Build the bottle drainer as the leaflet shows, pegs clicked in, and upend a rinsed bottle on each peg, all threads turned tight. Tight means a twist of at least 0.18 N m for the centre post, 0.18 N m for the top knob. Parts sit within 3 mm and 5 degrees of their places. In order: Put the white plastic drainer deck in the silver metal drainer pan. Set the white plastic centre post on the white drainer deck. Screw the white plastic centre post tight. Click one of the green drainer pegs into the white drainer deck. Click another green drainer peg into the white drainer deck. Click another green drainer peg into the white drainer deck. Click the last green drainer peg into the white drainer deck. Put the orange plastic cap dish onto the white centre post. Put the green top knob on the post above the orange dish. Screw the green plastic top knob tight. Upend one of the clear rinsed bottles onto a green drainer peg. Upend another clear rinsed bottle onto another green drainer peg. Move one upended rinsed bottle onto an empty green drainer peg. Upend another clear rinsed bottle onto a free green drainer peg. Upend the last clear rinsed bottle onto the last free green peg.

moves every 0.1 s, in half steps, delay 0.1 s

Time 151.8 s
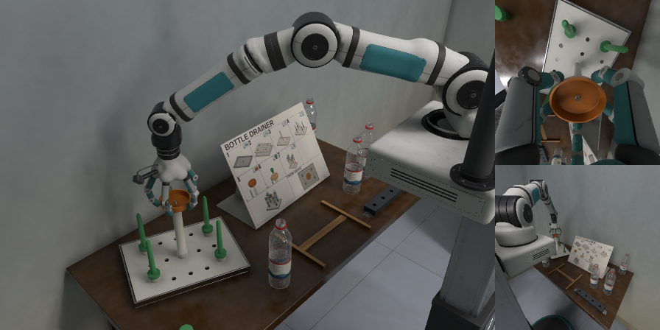C533 R443692504500600500519500598081t500453646i546485646m529540646r471540647l454486647e533579498

R504500500
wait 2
Rt500505499i492503498m495493498r505492498l508504498
Rt500499500i500500501m500499500r500500501l500500501
Ri501500500m500501500r500501500l499500500
hold
Rt500499500i501500500m500501500r500500499
Rm501501500r499500500l499500500
Rt500494500i505498500m503504500r497503500l495498500
Rt500491500i508497500m505507500r494507500l491497500
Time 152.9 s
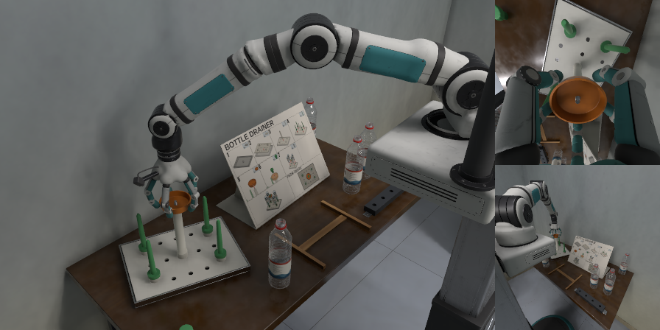C533 R443693504500600500519500598086t500450646i548485647m530542646r470542647l452485646e533580498

Ri507497500m504505500r496506500l493497500
Rt500496500r498503500
hold
hold
R504490502
R504476502
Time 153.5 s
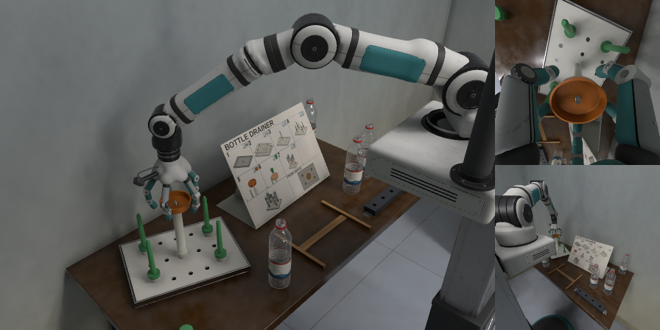C533 R444693504500600500519500598100t500442646i555482647m534547646r465547647l445482646e533580498

R504462500500496500500t500504500i497501500m498497500r502497500l503501500
R504452496500490500500t500507500i493502500m496494500r504495500l507502500
R506448483500472500500t500510500i490503500m494492500r506492500l510503500
R508446463500450500500t500511500i489504500m493491500r507491500l511504500
R511454442500436500500t500511500i489504500m493491500r507490500l511504500
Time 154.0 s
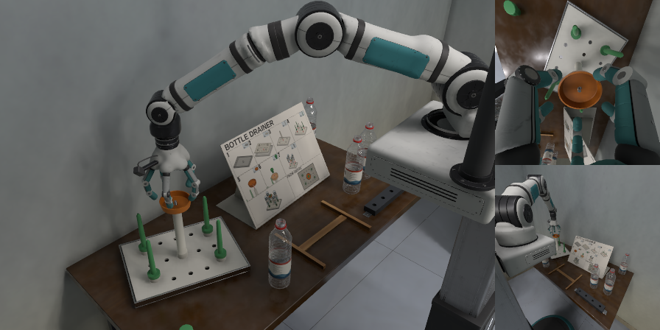C533 R444682502499600500503500600085t500450646i548484647m530541646r470542647l452484647e535573497

R514466428500432500500t500511500i489504500m493491500r507490500l511504500
R517484420500430498500t500501500i498501499m499499500r501498499l502500500
R516502416500430498500t500504499i493502498m496495499r504494498l506502499
R516524416500430500500t500501500i498500500m500499500r501498500l501500500
R519540417498430500500t500504500i496501500m498496500r502497500l504502500
